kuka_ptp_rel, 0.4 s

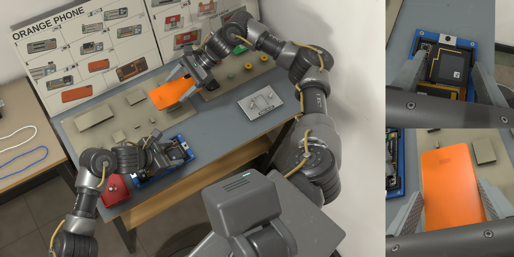R joints 55 57 -55 80 -66 24 -148, 559 -335 85, 17 74 -65, 97 -23 0, 76. L joints 47 -3 -58 77 -68 -17 -142, 421 -192 26, -18 -73 -66, -97 24 0, 64. Torso joints 784. Base. Camera 74 153 1217, 28 -34 -90, -70 -71 5

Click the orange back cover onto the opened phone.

R: PTP_REL {A1 -0.08, A2 0.09, A3 0.08, A4 0.21, A5 0.05, A6 -0.04, A7 0.11}
R: GRIP(65.8)
L: PTP_REL {A1 0.72, A2 -0.14, A3 0.38, A4 1.29, A5 -0.99, A6 -0.24, A7 1.88}
L: GRIP(59.8)
